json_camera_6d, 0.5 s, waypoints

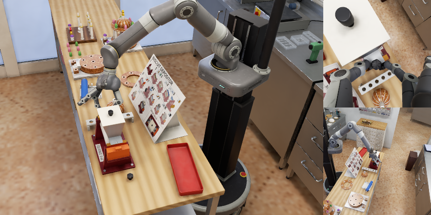R -267 6 1759, -14 94 30, -97 -19 15, 39, tips 0 -32 176, 30 124 157, 0 30 178, -30 124 157. Base. Camera 1333, 5 -77 -64
{"arm": {"position": [-0.267, 0.006, 1.759], "rotation": [-0.201, 0.273, -0.941, -0.970, -0.189, 0.152], "gripper": 0.039, "thumb": [0.000, -0.032, 0.176], "index": [0.030, 0.124, 0.157], "middle": [0.000, 0.030, 0.178], "ring": [-0.030, 0.124, 0.157]}, "base": [0.000, 0.000, 0.000]}

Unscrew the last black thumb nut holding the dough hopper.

{"arm": {"position": [-0.267, 0.007, 1.759], "rotation": [-0.088, 0.297, -0.951, -0.992, -0.117, 0.056], "gripper": 0.022, "thumb": [0.000, -0.024, 0.176], "index": [0.030, 0.124, 0.158], "middle": [0.000, 0.021, 0.178], "ring": [-0.030, 0.124, 0.157]}, "base": [0.000, 0.000, 0.000]}
